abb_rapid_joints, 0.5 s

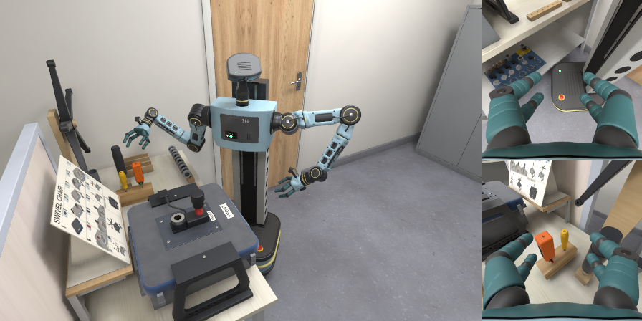R joints -25 13 97 118 94 -95 42, 206 -570 941, 92 0 -40, 0 -100 0, 82, tips 18 -49 131, 19 49 131, -19 49 131, -19 -49 131. L joints 34 110 -100 134 145 -38 -44, 145 230 748, -5 -80 -60, -100 7 0, 59, tips 19 38 131, 19 -37 131, -19 -37 131, -19 37 131. Torso joints 599. Base. Camera 1299 366 1635, -81 -25 -52, -28 96 -2
T_ROB_R: MoveAbsJ [-25.0,13.3,96.6,118.1,94.3,-95.1,41.9], vmax, fine, tool0;
T_ROB_R: g_MoveTo 81.8;
T_ROB_R: Set_thumb [18.2,-49.1,130.6];
T_ROB_R: Set_index [18.6,48.8,131.1];
T_ROB_R: Set_middle [-18.6,48.8,130.9];
T_ROB_R: Set_ring [-18.6,-49.0,130.9];
T_ROB_L: MoveAbsJ [34.5,110.0,-99.7,133.7,144.9,-37.6,-44.2], vmax, fine, tool0;
T_ROB_L: g_MoveTo 59.3;
T_ROB_L: Set_thumb [18.7,38.0,131.1];
T_ROB_L: Set_index [18.6,-37.5,130.8];
T_ROB_L: Set_middle [-18.6,-37.4,130.8];
T_ROB_L: Set_ring [-18.6,37.5,130.5];
Set_torso [598.8];
Set_base [0.0,0.0,0.0];

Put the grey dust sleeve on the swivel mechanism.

T_ROB_R: MoveAbsJ [-21.0,12.3,99.9,101.4,83.8,-81.0,31.3], vmax, fine, tool0;
T_ROB_R: g_MoveTo 82.3;
T_ROB_R: Set_thumb [18.2,-49.3,130.6];
T_ROB_R: Set_index [18.6,49.2,131.1];
T_ROB_R: Set_middle [-18.6,49.1,130.9];
T_ROB_R: Set_ring [-18.6,-49.4,130.8];
T_ROB_L: MoveAbsJ [34.5,110.0,-99.6,133.7,144.9,-37.6,-44.2], vmax, fine, tool0;
T_ROB_L: g_MoveTo 60.1;
T_ROB_L: Set_thumb [18.7,38.2,131.1];
T_ROB_L: Set_index [18.6,-38.5,130.7];
T_ROB_L: Set_middle [-18.6,-37.7,130.8];
T_ROB_L: Set_ring [-18.6,37.8,130.5];
Set_base [0.0,-0.1,0.0];
